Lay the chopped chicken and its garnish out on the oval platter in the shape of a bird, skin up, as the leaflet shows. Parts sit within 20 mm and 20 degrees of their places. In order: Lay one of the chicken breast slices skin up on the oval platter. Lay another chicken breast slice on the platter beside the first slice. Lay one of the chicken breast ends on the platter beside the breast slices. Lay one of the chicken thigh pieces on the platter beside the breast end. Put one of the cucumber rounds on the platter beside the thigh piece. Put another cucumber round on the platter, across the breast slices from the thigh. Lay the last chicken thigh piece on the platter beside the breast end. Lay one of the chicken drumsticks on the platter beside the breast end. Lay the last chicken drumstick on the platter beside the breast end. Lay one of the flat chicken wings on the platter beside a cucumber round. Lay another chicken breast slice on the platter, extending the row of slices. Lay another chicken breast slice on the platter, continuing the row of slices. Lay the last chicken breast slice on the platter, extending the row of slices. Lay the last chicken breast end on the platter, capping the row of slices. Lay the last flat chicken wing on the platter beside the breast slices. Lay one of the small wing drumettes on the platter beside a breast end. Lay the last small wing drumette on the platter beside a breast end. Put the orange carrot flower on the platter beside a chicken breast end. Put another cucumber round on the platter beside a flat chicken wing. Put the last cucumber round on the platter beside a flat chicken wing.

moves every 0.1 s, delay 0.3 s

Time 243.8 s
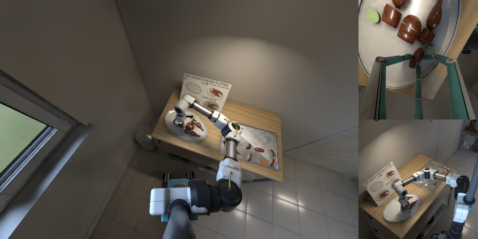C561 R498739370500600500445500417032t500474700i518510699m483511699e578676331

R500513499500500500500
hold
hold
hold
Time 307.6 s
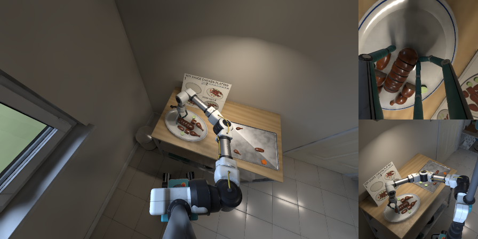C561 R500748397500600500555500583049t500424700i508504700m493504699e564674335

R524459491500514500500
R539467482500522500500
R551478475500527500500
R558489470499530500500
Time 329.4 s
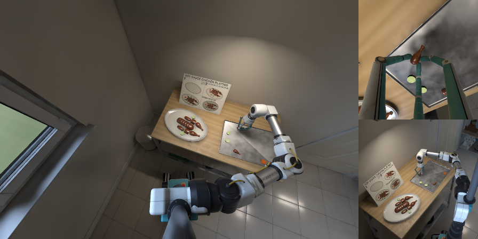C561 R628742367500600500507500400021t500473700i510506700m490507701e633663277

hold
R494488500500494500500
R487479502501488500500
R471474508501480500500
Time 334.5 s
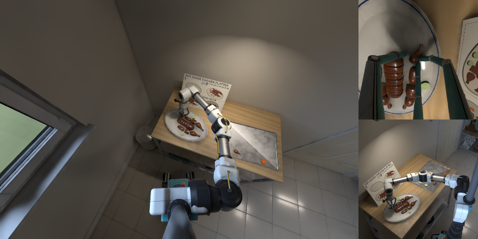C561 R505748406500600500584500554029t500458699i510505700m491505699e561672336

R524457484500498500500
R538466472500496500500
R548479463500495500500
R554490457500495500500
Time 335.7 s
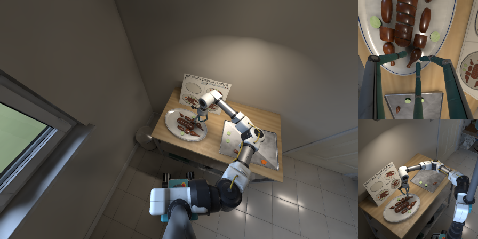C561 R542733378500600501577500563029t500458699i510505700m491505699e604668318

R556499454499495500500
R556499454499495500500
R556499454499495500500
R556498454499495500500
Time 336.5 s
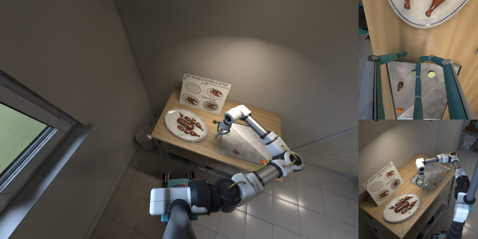C561 R580733348500600500569500572029t500458699i510505700m491505699e632660280

R555500455499495500500
R551504458500495500500
R544508463500495500500
R531513474
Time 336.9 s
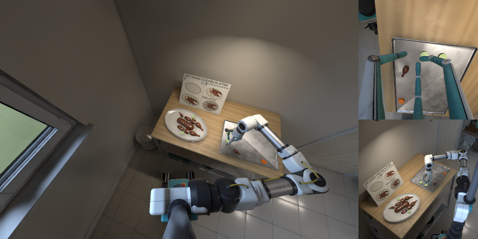C561 R599733334500600500565500576029t500458699i510505700m491505699e639651258

R518514485
R507511493
hold
hold
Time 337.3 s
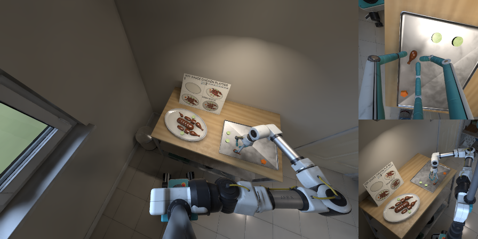C561 R612736323500600500561500579029t500458699i510505700m491505699e639642242

R499499499500499500500
hold
hold
hold
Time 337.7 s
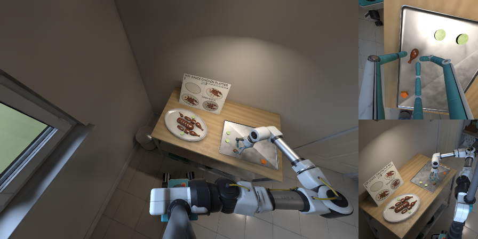C561 R614739322500600500561500579029t500458699i510505700m491505699e639641240

R499506499
R499513499
R499520499
R499523499
R499520499
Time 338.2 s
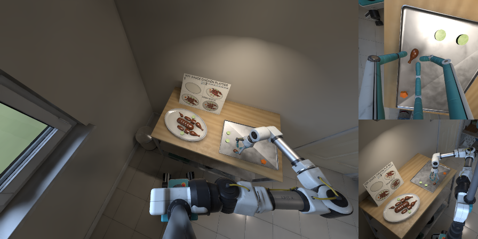C561 R614739322500600500560500580029t500458699i510505700m491505699e639641240

R498516499
hold
R499503499
R499500499
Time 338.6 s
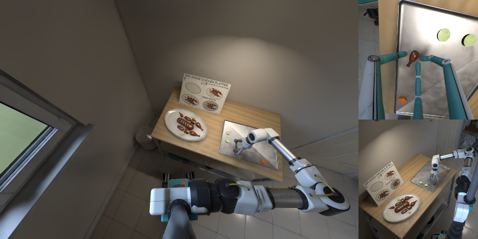C561 R614746322500600500560500580029t500458699i510505700m491505699e639642242

hold
hold
Rt500506500
Rt500505500
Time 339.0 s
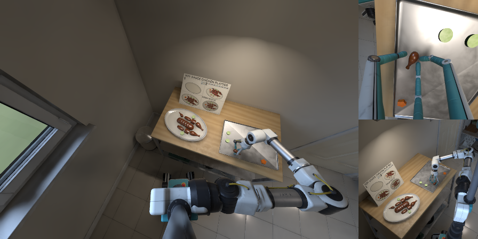C561 R614749322500600500560500580029t500458699i510505700m491505699e639643243

Rt500505500
Rt500505500
hold
Rt500504500
Rt500504500
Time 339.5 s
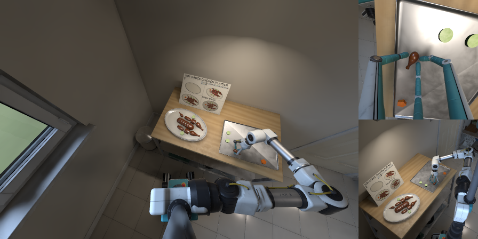C561 R614749322500600500560500580026t500463700i510505700m491505699e639643243

Rt500504500
Rt500504500
Rt500504501
hold
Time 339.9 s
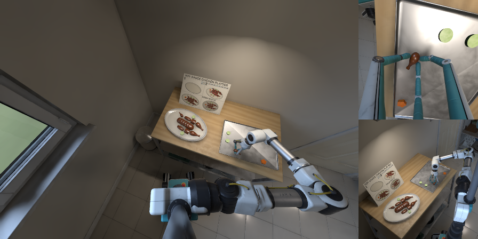C561 R614749322500600500560500580022t500469700i510505700m491505699e639643243

Ri499499500m499500501
Ri499498500
Ri499497499m498500501
R499496499i499496499m499499500
R499490499i499495498
R499482499
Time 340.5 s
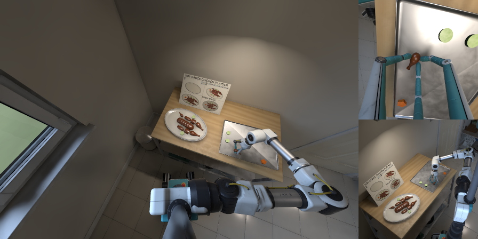C561 R614749322500600500560500580021t500471701i509506700m490506700e639643243

R499474499
R499475499e499498493
R498483499e500502494
Re500502497
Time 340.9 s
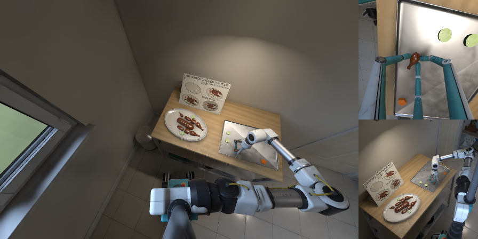C561 R614748322500600500560500580021t500471701i509505699m490505700e639642242

hold
hold
hold
R495488501500507499500
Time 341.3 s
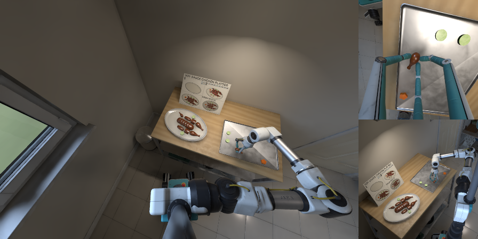C561 R614741322500600500560500580021t500471701i509505699m490505700e639642240

R488479503500514499500
R472475510500523500500
R457478517500529500500
R444485523500533500500
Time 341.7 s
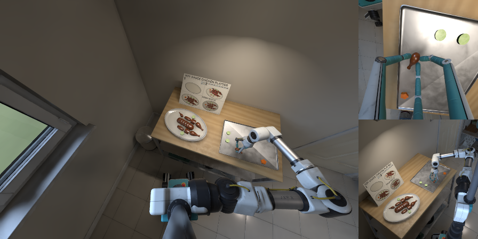C561 R613739322500600500563500577021t500471701i509505699m490505700e639642240

R438492526500534500500
R435496527500534500500
R435498526500535500500
R435498526500535500500
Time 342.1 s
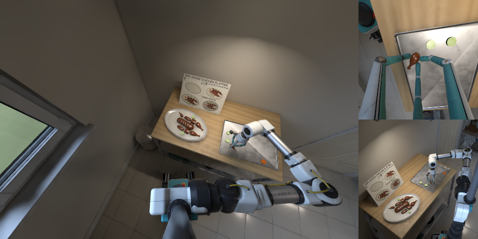C561 R602733327500600500582500557021t500471701i509505699m490505700e639646248

R434498526500535500500
R434499527501535500500e477526561
R434499527501535500500e472523561
R434498527501535500500e468520560
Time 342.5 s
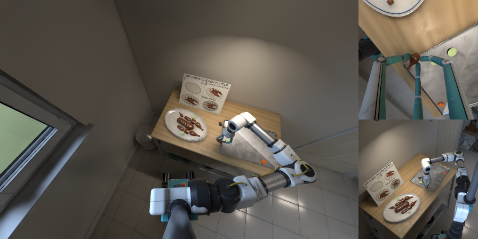C561 R578732337500600500599500516021t500471701i510505699m490505700e637656268

R435498526500535500500
R434499526500535500500
R435499526500535500500
R435499526501535500500
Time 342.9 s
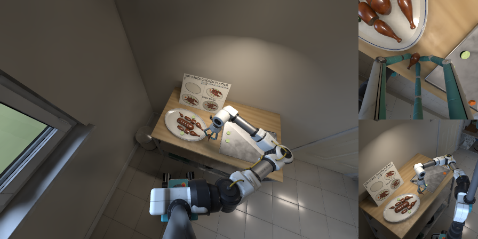C561 R556732346500600500597500476021t500471701i510505699m490505700e627665290

R434498526501535500500
R434498526501535500500
R434499526501535500500
R435499526501535500500
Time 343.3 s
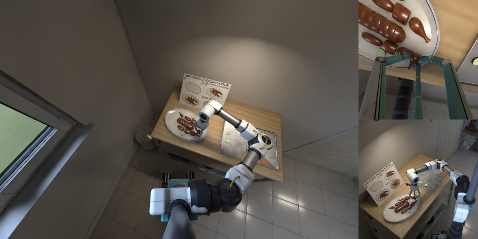C561 R535732355500600500580500439021t500471701i510505699m490505700e612671309

R435499526501535500500
R435499526501535501500
R436500526501535501500
R441505524501535500500
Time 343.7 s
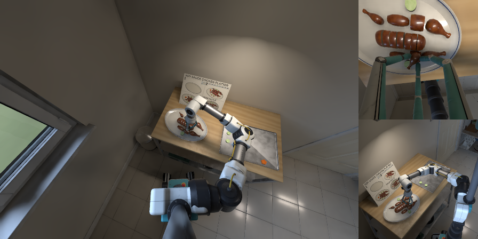C561 R514732364500600500549500413021t500471701i510505699m490505700e594674323

R448510520501533500500
R462516514501527500500
R476521508501519500500
R488526504501511500500
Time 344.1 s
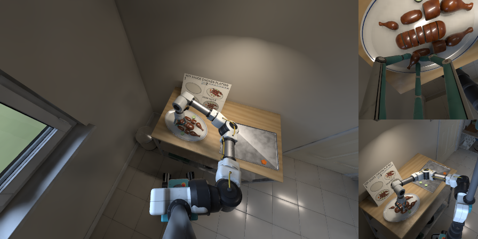C561 R493733373500600500511500401021t500471701i510505699m490505700e573676332

R495528501
R498526500
R499522499
R500514499
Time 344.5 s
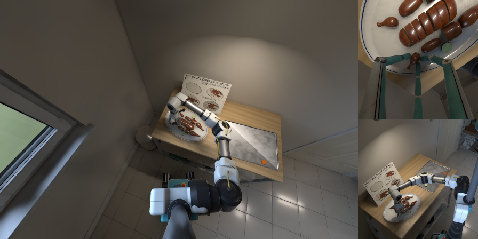C561 R486741376501600500489500401021t500471701i509505699m490505700e563679334

hold
hold
hold
hold
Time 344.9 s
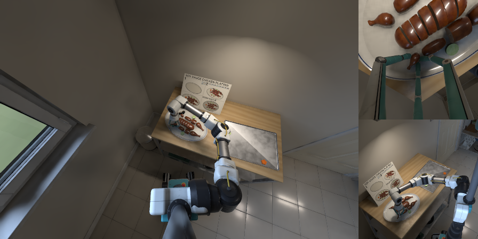C561 R486748376500600500488500401021t500471701i510505699m490505700e563682333

hold
Rt500494500i500501501m502500499
Rt500493500i499502501m503500498
Rt500493501i498502501m502500499
Rt500495500i499500500
Rt500497499i500499500m499500501
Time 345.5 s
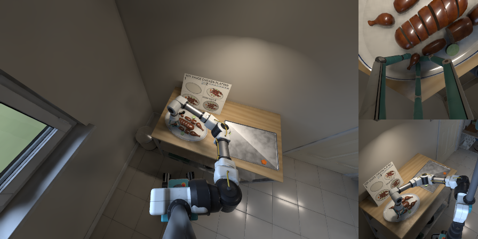C561 R486748377500600501489501401022t500470701i510505699m490505700e563683333

Rt500498499i501499500m499500501
Rt500497499
Rt500496499
Rt500497499
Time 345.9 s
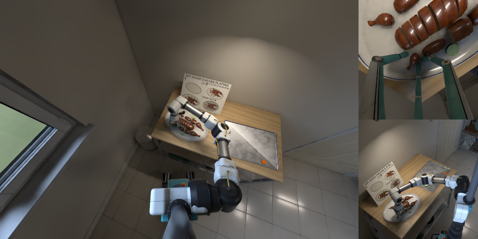C561 R486748377500600500489500401027t500461701i509506700m491506699e563683333

hold
hold
R499487497
R500474496
R509462491500501500500
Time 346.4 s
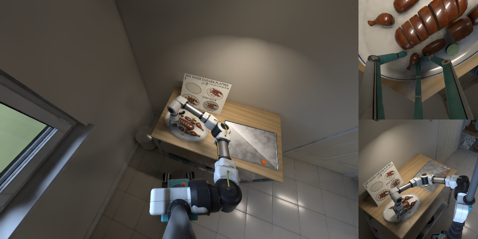C561 R486748377500600500489500401030t500457700i509506700m491506700e563683333

R522458485
R539467478499502500500e543484493
R552478474e557484486
R560489472499502500500
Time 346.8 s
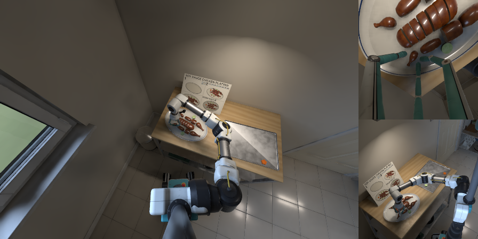C561 R487742376500600501488501401030t500457700i509506700m491506700e565680333

R563495470499503500500
R564498470
R564499469499503499500
R564499470
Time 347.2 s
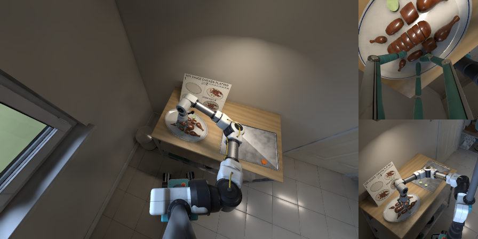C561 R505733367500600501486501401030t500457700i509506700m491506700e581675330

R563499470500502499500
R563499470500502500500
R563499470500503500500
R563499470
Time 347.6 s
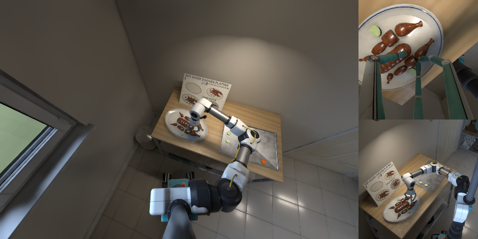C561 R526733357500600500483500401030t500457700i509506700m491506700e601674318

R564498470499502499500
R564499470499502499500
R564498470499503499500
R563499470500503500500
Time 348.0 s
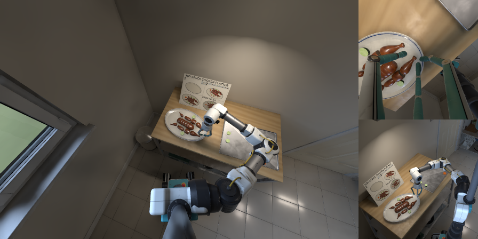C561 R547733348500600501480501402030t500457700i509506700m491506700e619671301

R563498470
R563498471500502500500
R563498471500502499500
R564498471500503499500
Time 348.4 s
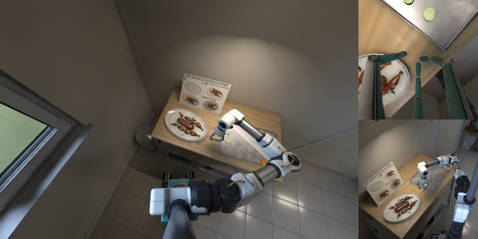C561 R569733338500600500477500403030t500457700i509506700m491506700e632663280

R564498470
R564498470500503500500
R563498470
R564499470500503500500
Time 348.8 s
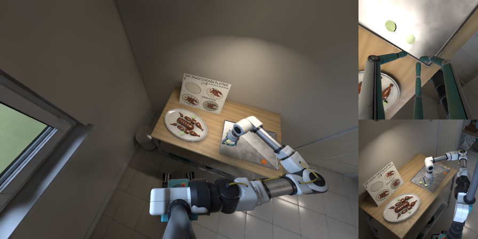C561 R590733329500600500475500403030t500457700i509506700m491506700e639651258

R564498471e493472455
R564498470500503499500
R563498471
R564499470500502499500
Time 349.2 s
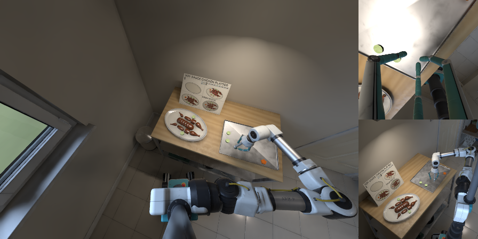C561 R612733320500600500472500404030t500457700i509506700m491506700e639638240

R563499470500502500500
R564499470500503500500
R563500471e495497483
R558504473500503499500
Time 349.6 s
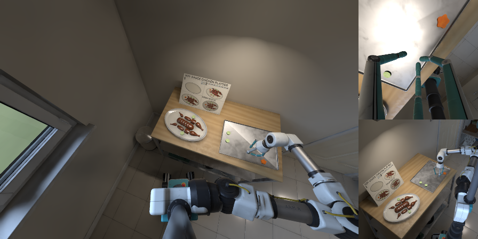C561 R634733310500600500470500405030t500457700i509506700m491506700e636630227

R550509477
R534513483500502499500
R519514490
R507510496
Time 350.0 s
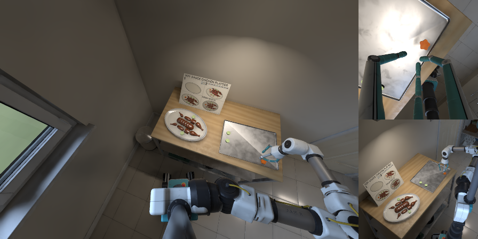C561 R654734301500600500467500406030t500457700i509506700m491506700e634628221

hold
hold
R499499499
hold
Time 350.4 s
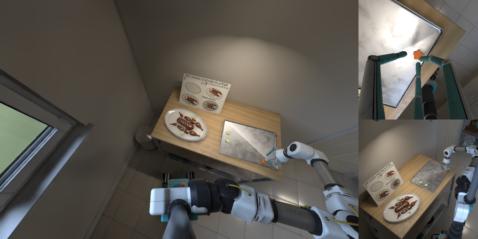C561 R662738298500600500465500406030t500457700i509506700m491506700e634628220

hold
Rt500506500i503501499m497501499
hold
Rt500506500i503502499m497502499
Rt500506500i504502500m496503500
Rt500506500i504503500m496503500
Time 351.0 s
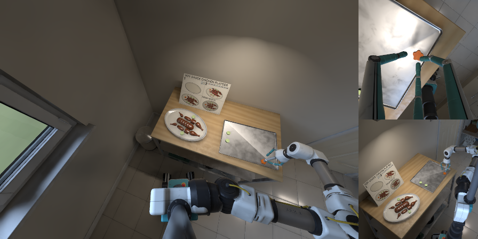C561 R662739298500600500465500406029t500461700i510506699m490506699e634628220

Rt500506500i505503500m495503500
Ri505503500m495503500
Ri505503501m495503501
Ri505503501m494503501
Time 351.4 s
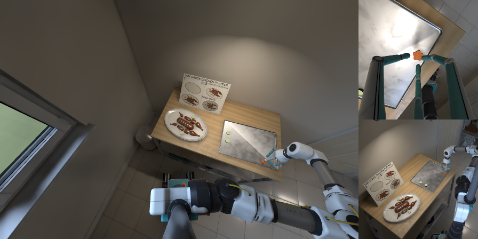C561 R662739298500600500465500406032t500468700i515509699m485509699e634628220

Ri505503501m494503501
Ri505502500m496502500
hold
hold
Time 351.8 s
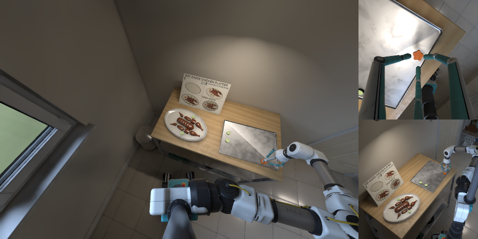C561 R662739298500600500465500406040t500471700i521512700m478513700e634628220

hold
R499506500500498500500
R498514500500496500500
R498522500
R499525500
